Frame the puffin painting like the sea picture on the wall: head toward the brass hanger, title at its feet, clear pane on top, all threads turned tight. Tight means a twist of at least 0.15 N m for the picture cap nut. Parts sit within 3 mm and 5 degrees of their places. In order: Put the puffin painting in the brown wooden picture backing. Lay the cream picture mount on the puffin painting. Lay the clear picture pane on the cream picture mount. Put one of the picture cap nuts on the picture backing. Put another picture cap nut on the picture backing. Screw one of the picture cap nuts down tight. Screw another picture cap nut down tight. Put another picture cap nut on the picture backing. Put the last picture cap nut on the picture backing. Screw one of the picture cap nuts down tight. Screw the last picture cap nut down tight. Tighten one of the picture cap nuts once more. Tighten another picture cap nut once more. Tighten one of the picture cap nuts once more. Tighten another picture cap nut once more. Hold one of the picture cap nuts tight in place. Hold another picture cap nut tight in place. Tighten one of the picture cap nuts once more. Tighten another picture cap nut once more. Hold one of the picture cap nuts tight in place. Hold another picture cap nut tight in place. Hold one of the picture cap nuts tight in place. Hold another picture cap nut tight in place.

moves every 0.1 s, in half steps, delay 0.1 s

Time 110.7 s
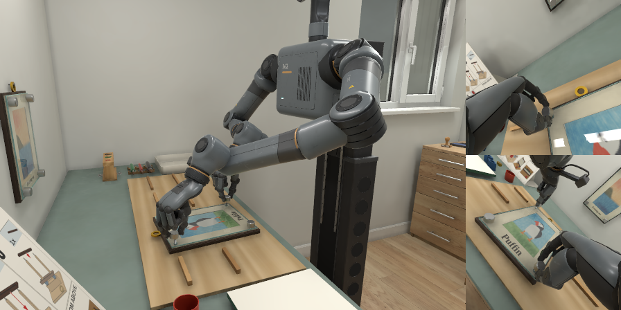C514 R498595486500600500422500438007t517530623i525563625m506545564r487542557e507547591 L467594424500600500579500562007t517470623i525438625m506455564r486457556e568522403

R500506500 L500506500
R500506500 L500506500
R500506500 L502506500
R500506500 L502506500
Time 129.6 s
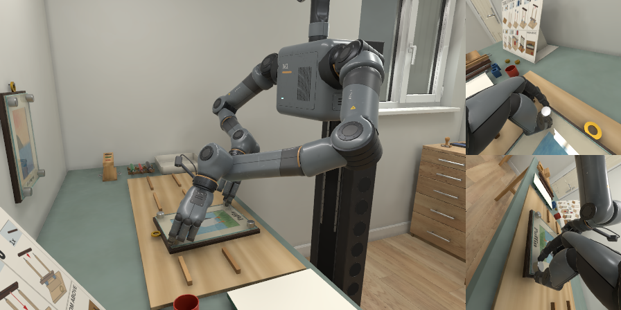C514 R498598486462592492498491400009t517529623i525564625m506544574r487540566e495532597 L468598424463592512506490599008t516471623i525437625m506456574r487460566e571536411

R497500495500564473500t501509498m500500497r500500497e527542479 L495498497487564477500t501493499i499507498m500500497r500500497
R494500499496584462500t502510498i499490497m500500497r500500497 L492498498478586469500m500500497r500500497
R494502501489594457500m500500497r500500497e551558480 L492500500470594467500t501492499i499508498m500500497r500500497e480444469
R493504505483598457500i499491498m500500497r500500497 L493502503464596470500t502490498i499510497m500500497r500500497e479448475
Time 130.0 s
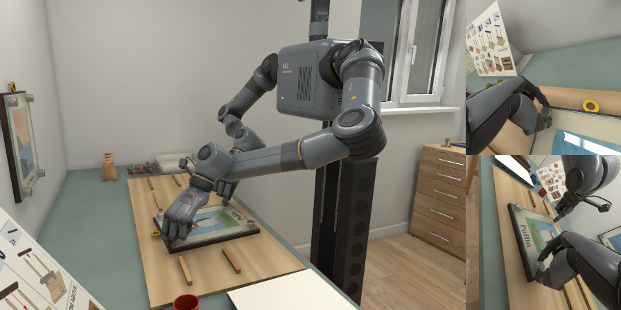C514 R498598486484599504448495415007t515529623i525562624m506544570r487540562e500540593 L468598423488599512553497584008t516471623i525438625m506456570r487460562e570529407

R494504507474598460500m500500497r500500497 L495500505456596478500t502489497i499511496m500500497r500500497
R498504508467598464500 L497500505454596486500m500500497
R502504509463596473500t504510498i499491497m500500497r500501498e592546502 L501502506456596495500i499510497m500500497r500499497e506464481
R504504509463592484500e591538495 L503502505459592501500
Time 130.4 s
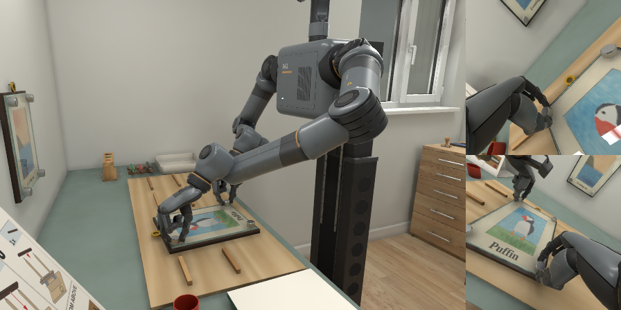C514 R498599486510598483404505472007t515530623i525562625m506544567r487540559e516552592 L467597424500598480596506526008t517471623i525439624m506456566r487460559e567520402

R505504507471576492500e580530489 L503504503470574506500m500499498
R505504503480554496500m500501498r500501498 L504504501482554506500m500499498r500499499
R504502501490528500500 L502504498491528504500
L500504500498508502500
